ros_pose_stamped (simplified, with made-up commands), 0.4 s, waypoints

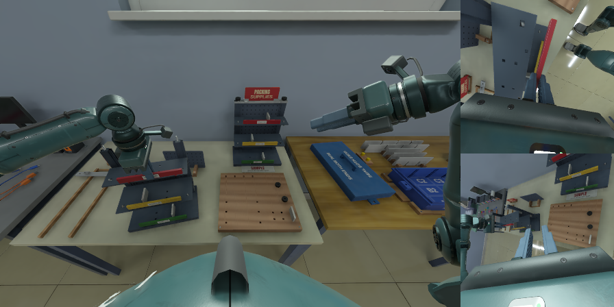R 426 -209 449, 46 61 -64, 35 -79 -50, 20. L 425 246 276, 4 1 -100, -98 -21 -4, 6. Base. Head 0 42. Camera 113 0 642, 74 0 -67, 0 -100 0
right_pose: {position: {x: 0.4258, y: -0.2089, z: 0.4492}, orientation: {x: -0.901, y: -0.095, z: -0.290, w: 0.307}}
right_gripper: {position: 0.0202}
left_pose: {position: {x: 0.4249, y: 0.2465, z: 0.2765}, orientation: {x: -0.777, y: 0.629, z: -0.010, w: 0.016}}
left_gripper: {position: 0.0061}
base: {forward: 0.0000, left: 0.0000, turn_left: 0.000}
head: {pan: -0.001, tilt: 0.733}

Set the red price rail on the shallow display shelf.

right_pose: {position: {x: 0.4259, y: -0.2094, z: 0.4491}, orientation: {x: -0.902, y: -0.095, z: -0.290, w: 0.307}}
left_pose: {position: {x: 0.4300, y: 0.2578, z: 0.2694}, orientation: {x: -0.777, y: 0.629, z: -0.009, w: 0.017}}
left_gripper: {position: 0.0003}
